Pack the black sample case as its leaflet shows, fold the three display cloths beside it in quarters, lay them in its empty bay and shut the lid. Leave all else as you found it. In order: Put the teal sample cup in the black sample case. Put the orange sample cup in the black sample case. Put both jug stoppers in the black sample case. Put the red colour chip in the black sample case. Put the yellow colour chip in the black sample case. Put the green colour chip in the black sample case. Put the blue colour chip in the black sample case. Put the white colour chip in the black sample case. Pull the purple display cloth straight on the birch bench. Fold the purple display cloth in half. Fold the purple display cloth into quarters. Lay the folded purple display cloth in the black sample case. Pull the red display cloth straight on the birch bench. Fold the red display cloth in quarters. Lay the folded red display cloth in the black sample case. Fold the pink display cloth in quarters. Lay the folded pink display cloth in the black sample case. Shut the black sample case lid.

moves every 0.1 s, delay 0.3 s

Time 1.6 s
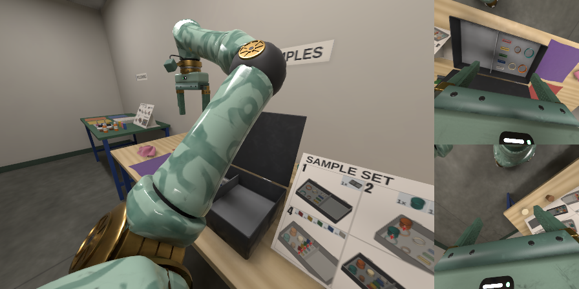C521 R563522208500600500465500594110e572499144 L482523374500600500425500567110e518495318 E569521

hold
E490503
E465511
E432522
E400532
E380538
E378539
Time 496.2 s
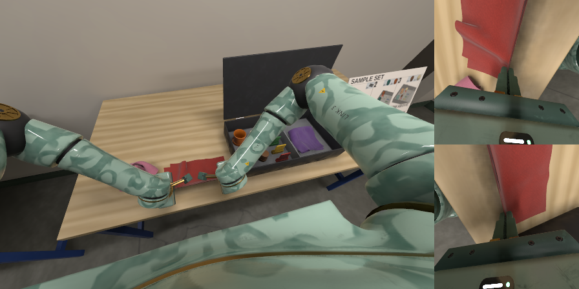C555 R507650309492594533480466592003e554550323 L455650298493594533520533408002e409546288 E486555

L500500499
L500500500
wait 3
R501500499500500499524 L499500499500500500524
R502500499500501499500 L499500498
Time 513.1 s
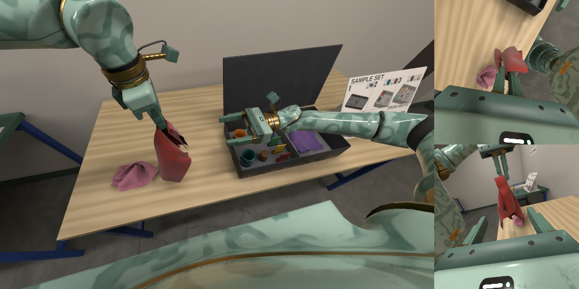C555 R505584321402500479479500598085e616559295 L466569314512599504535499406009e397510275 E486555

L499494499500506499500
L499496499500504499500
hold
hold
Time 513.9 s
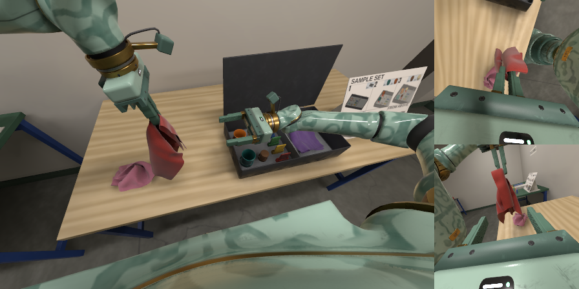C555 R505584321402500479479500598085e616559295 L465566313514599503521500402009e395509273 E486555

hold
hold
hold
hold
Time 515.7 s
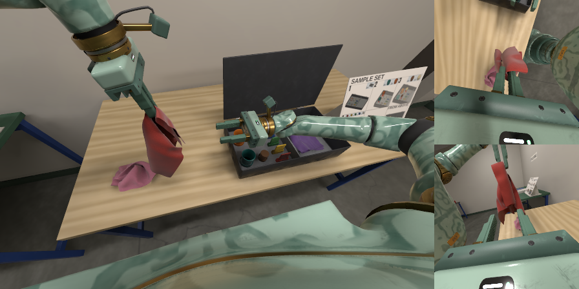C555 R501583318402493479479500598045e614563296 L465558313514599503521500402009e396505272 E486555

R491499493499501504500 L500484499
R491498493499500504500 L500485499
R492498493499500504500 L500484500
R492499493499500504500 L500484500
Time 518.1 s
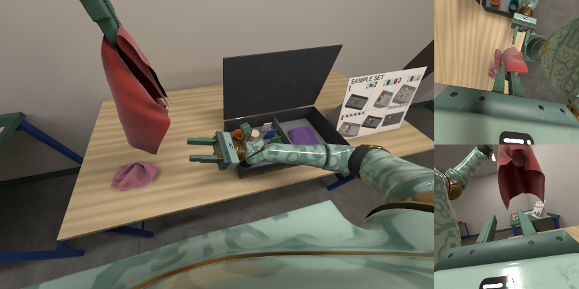C555 R482582303409463480479500598045e599585294 L465523313513599503521500402009e405488265 E486555

hold
hold
hold
hold
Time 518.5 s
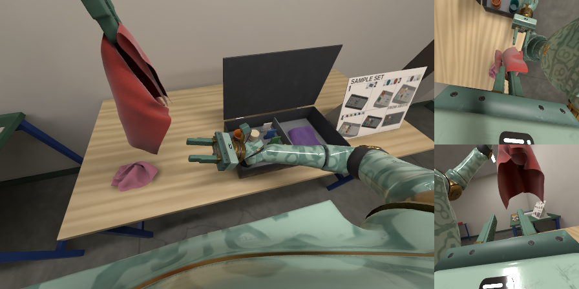C555 R482582303409463481479500598045e599586293 L465523313513599503521500402009e405488265 E486555

hold
hold
hold
hold
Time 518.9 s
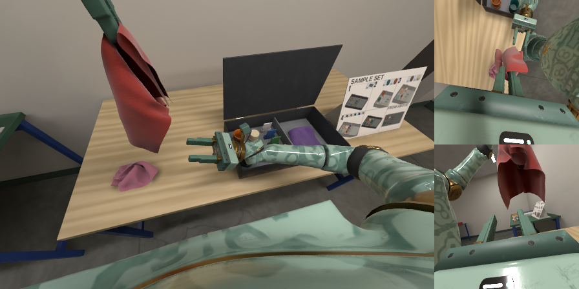C555 R482582303409463481479500598045e599586293 L465523313513599503521500402009e405488265 E486555

hold
R498499499500500501500
R495498499
R491496498500500502500
R487495497500500503500
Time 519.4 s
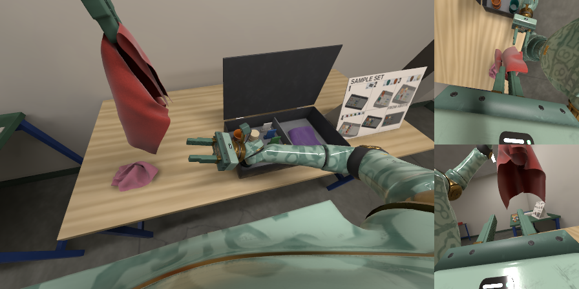C555 R482582303409463481479500598045e598586293 L465523313513599503521500402009e405488265 E486555

R484494496500500503500
R482493496499500503500
R482493496499500503500e483513497
R483493496499501503500e484512497
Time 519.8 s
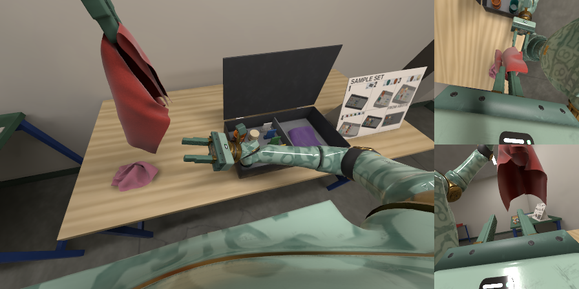C555 R477580302411459480479499598045e594589294 L465523313513599503521500402009e405488265 E486555

R485493497e486507500
R487493497500500501500
R489494497
R489495498
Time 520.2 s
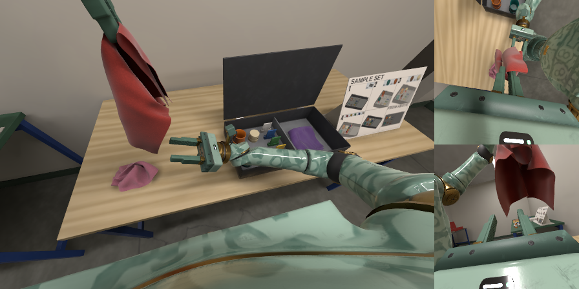C555 R470577301413455481479500598045e587593294 L465523313513599503521500402009e405488265 E486555

R489494498
R490494497
R491495497
R492496498
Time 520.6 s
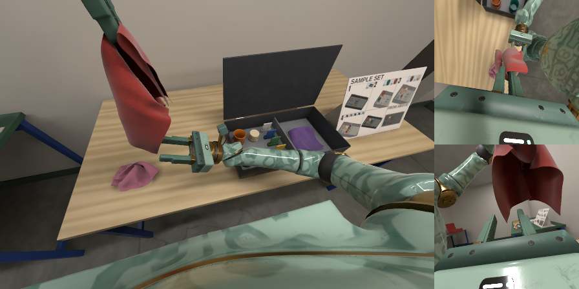C555 R464575300413455481479500598045e582594295 L465523313513599503521500402009e405488265 E486555

R494496499
R496497499
hold
hold
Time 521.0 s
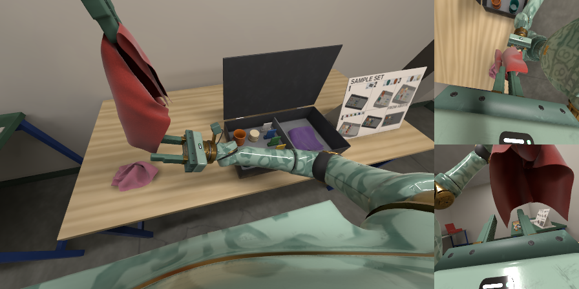C555 R461573299413455481479500598045e579595295 L465523313513599503521500402009e405488265 E486555

hold
R500500499500500500460
R500500499500500500460
R500500500500500500460
R500500500500500500488
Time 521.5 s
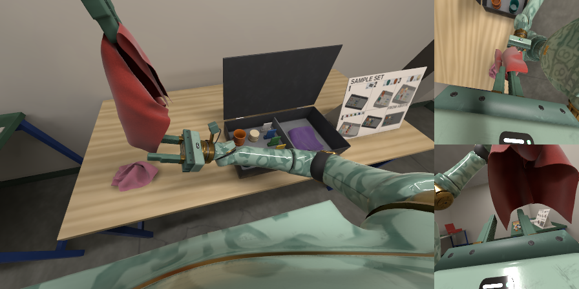C555 R460572299413455481479500598045e579595295 L465523313513599503521500402009e405488265 E486555

hold
hold
hold
hold
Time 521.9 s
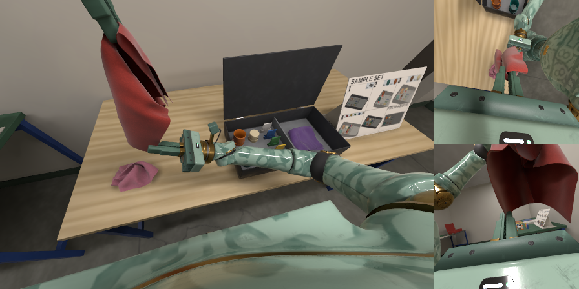C555 R460572299413455481479500598002e578595295 L465523313513599503521500402009e405488265 E486555

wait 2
R501499500500500499500 L499500499
R503499500501500497500 L498501499
R505498501502500495500 L497502499500500499500
R506498503502500493500 L496503498500500498500
R508498503502500490500 L495505498501500498500
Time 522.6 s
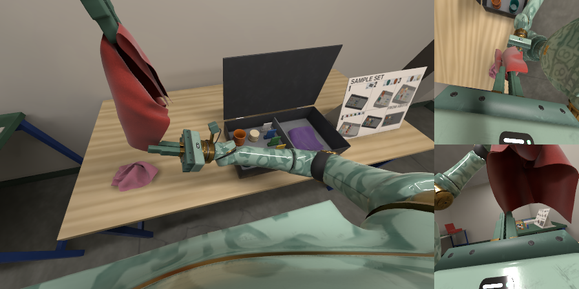C555 R460572299412456481479500598002e580594296 L465523313513599503521500402009e405488265 E486555

R510498504503500487500 L493506498501500498500
R512497505503500485500 L492506497500500498500
R514497505503499484500 L492507497500500497500
R514497505504499484500 L491508497500500497500
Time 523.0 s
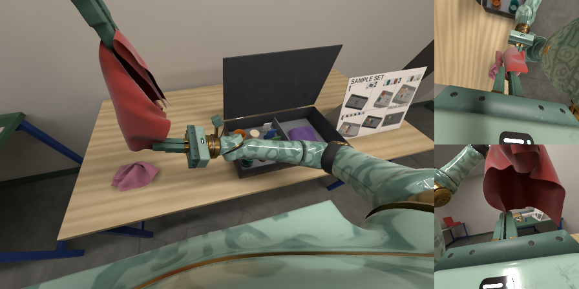C555 R464571301407470480479499598002e586586301 L462525313516599504521501402009e401490264 E486555

R514497505504500483500 L491507498500500497500
R514496505504500483500 L491507498501500497500
R515496506504500483500 L492507497501500497500
R514496506504499483500 L492508497500500497500
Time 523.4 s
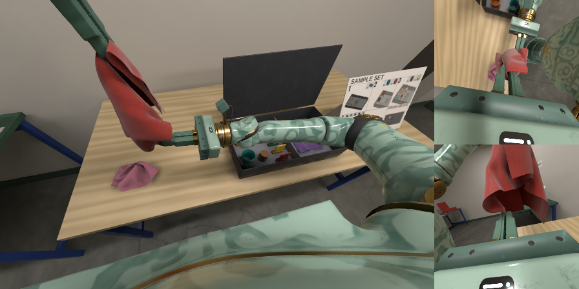C555 R470570303402494479479500598002e595567309 L458528312520598504521500402009e395494263 E486555

R513496506504499483500 L492508497500500497500
R512495506504500483500 L493509498501500496500
R510493505504500483500 L494511498501500495500
R508492505504500483500 L494511498501500494500
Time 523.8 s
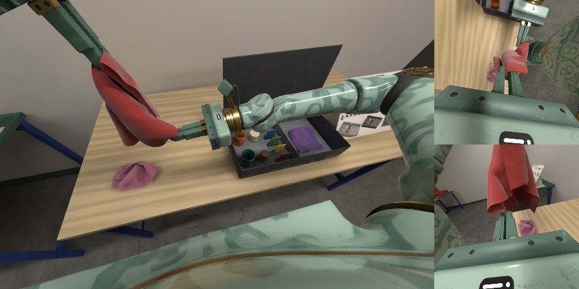C555 R476569305404519479479500598002e598540314 L455532311525597505521500402009e390498261 E486555

R507492505504500483500 L495512498501500494500
R506492504504499483500 L495512498502500494500
R506491504504499483500e471435479 L496513498502500494500
R506490504504500483500 L496513498501500493500e488513491
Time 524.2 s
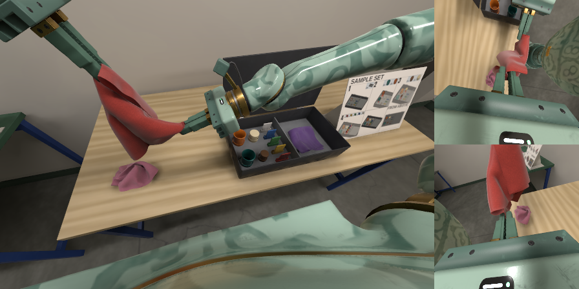C555 R480566307411543481479500598002e594512312 L452537311533594507521500402009e384504258 E486555

R506490505505500483500 L496512498501500493500
R506490504504499483500 L496512499502499494500
R506490504504499483500e470463472 L496513498502500494500
R506490504504500483500e472471473 L496513499501500493500
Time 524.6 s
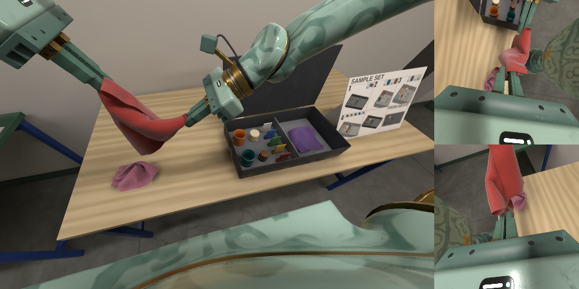C555 R483562310425564484479500598002e582487302 L451543310542591509521500402009e379510255 E486555

R506490504504500483500e473476475 L496513499501500493500
R506491504504500483500e474480477 L497513499501500493500
R505491504504500483500e474485480 L499514498502500493500
R505492503503500483500e475489484 L501516499502500494500
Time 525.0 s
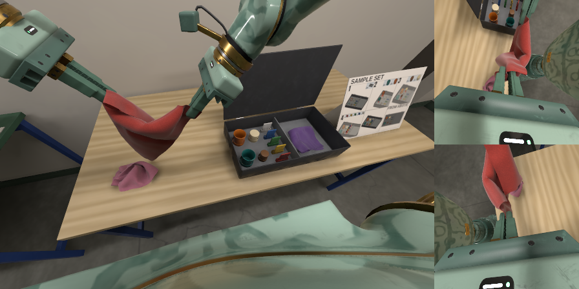C555 R486558312443581488479500598002e570474290 L449548310550586511521500402009e374517251 E486555

R504493502503500483500e475492487 L502517500501500493500
R502494502504500484500e475494489 L503518501501500493500
R501496502504500484500e474497491 L504520501502500493500
R501496502504500484500e474499493 L506520500502500493500
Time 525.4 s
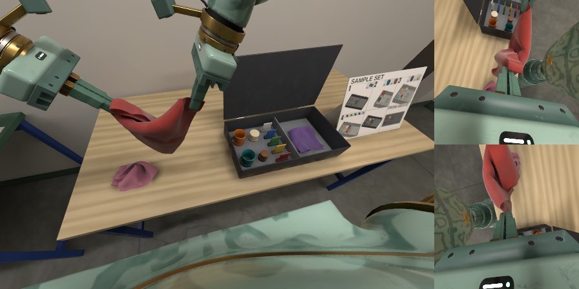C555 R488554313465593492479500598002e560468283 L449555310559580512521500402002e371524248 E486555

R500495501504499484500e475501495 L506520500502499493500
R500495501503500483500e475502497 L507521501502500493500
R501495501503500483500e475504498 L507521501501500492500
R501495502504500484500e476505498 L506521501501500492500
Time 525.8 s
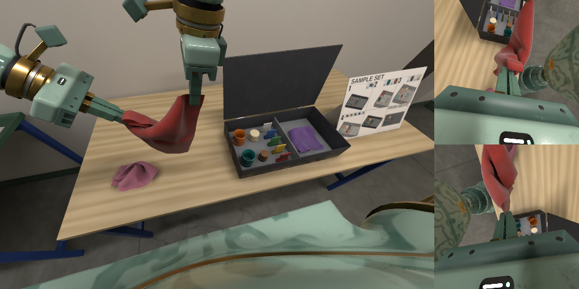C555 R488552314488599498479499598002e549467279 L451564310567573515521500402002e369530246 E486555

R500495502504500484500e476506499 L506520501502500493500
R500495501503500485500e477507501 L506518501502500494500
R501495501503500486500e480507502 L505517500502500494500
R501496501503500489500e484507501 L504514500501499495500
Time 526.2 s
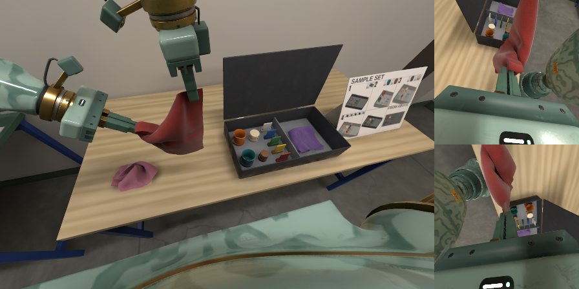C555 R488550315513599503479500598002e539469279 L454573311574565516521500402002e369537245 E486555

R501497501502500491500e487506501 L503511500501499496500
R501498500501500494500 L503508500501500497500
R500498500501500496500e496503503 L502504501
L501502500
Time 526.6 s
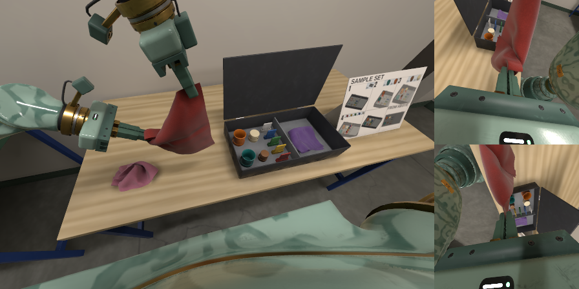C555 R489549316530595507479500598002e532472279 L456580311579559517522500402002e368542244 E486555

hold
hold
hold
hold
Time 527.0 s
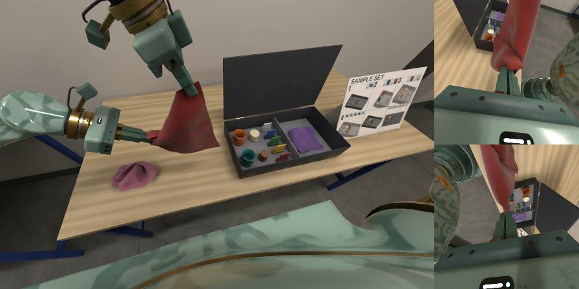C555 R488548316533594507479500598002e531473280 L456581311580558518521500402002e369543244 E486555

hold
hold
hold
hold
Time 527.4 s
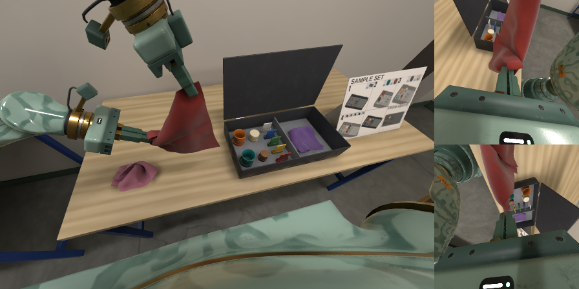C555 R488549316533594507479500598002e531473280 L456581311580558518521500402002e369543244 E486555

hold
hold
hold
hold
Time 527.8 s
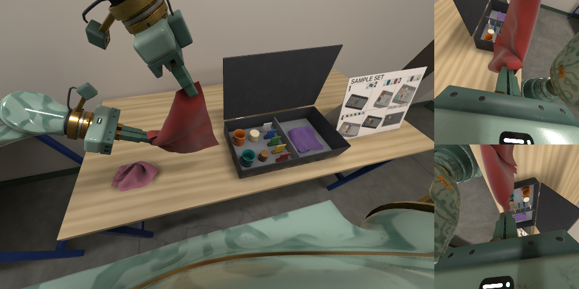C555 R489549316533594507479500598002e531473280 L456581311580558518521500402002e369543244 E486555

hold
L500499499500500500538
hold
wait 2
L500499500
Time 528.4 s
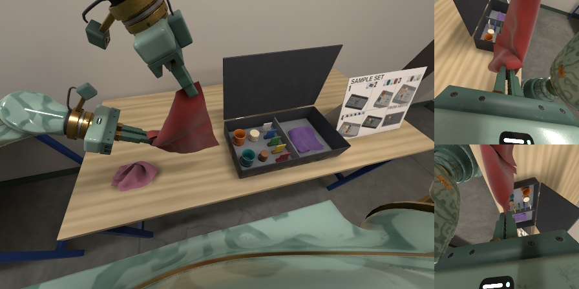C555 R489549316533594507479500598002e531473280 L456581311580558518521500402038e369543244 E486555

L499499500500500499500
L497498499500500498500
L493498498501500497500
L489499497501500494500
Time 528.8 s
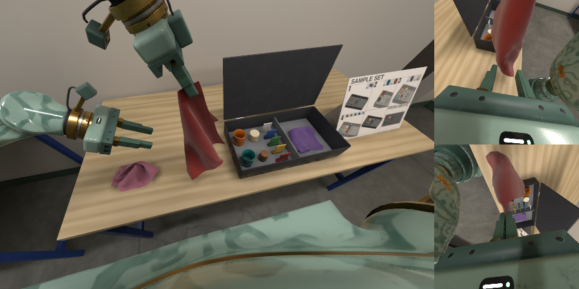C555 R489549316533594507479500598002e531473280 L456581311580557518521500402040e368543244 E486555

L484499495502500491500
L479499495502500489500
L478501495503501487500
L480506495503501486500
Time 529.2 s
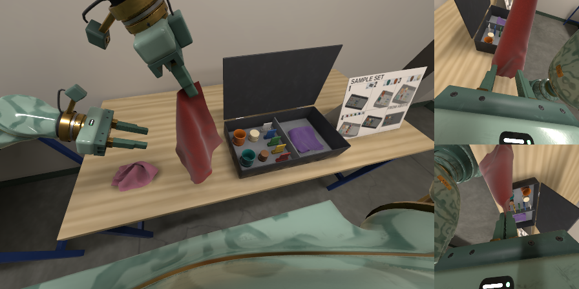C555 R488549316533594507479500598002e531473280 L451580310585550519521500402040e367545238 E486555

L483512496503500486500
L487518497503500486500
L491524498503500485500
L494526498503500486500
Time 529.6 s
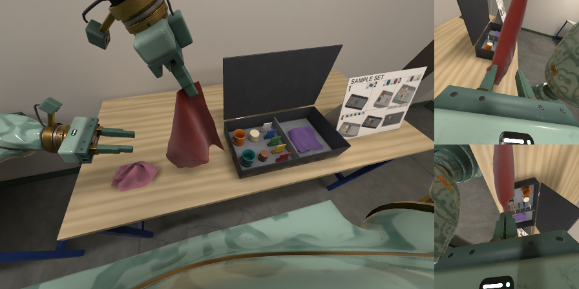C555 R489549316533594507479500598002e531473280 L442583308593531520521500402040e366550231 E486555

L496525498503500488500
L497520498503500490500
L498513499502500493500
L499507500501500496500
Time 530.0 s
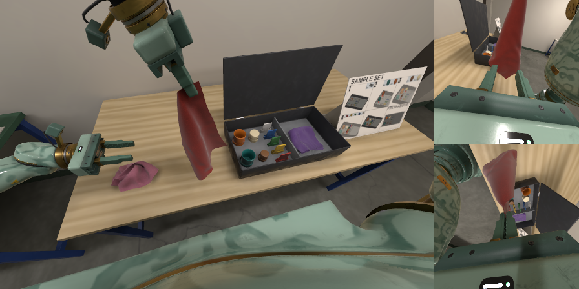C555 R489549316533594507479500598002e531473280 L439593308597510521521500402040e368560231 E486555

hold
hold
hold
L500500499
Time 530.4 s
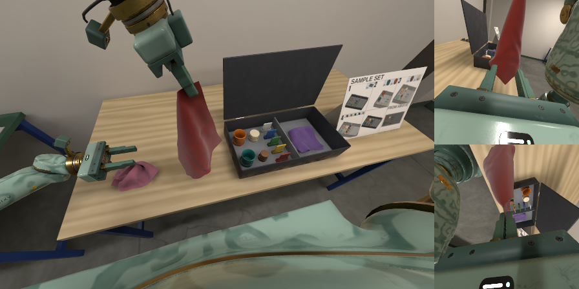C555 R489549316533594507479500598002e531473280 L438597308598503521521500402040e370564232 E486555

hold
hold
hold
hold
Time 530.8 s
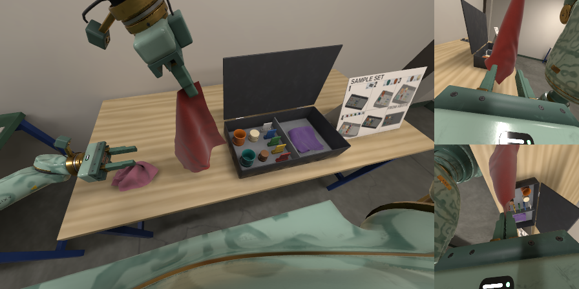C555 R489549316533594507479500598002e531473280 L438597307598503521521500402040e370564232 E486555

hold
hold
hold
hold
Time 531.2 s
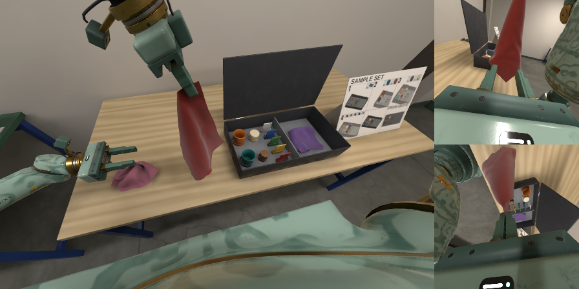C555 R489549316533594507479500598002e531473280 L438597307598503521521500402040e370564232 E486555

hold
hold
hold
hold
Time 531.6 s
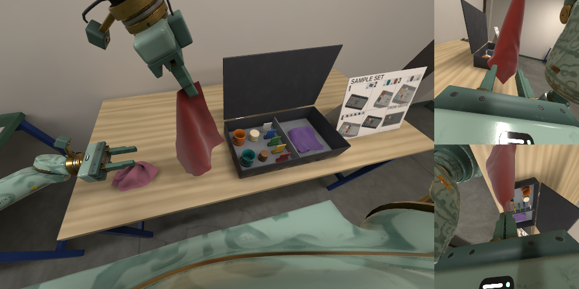C555 R489549316533594507479500598002e531473280 L438597307598503521521500402040e370564232 E486555

hold
hold
hold
hold
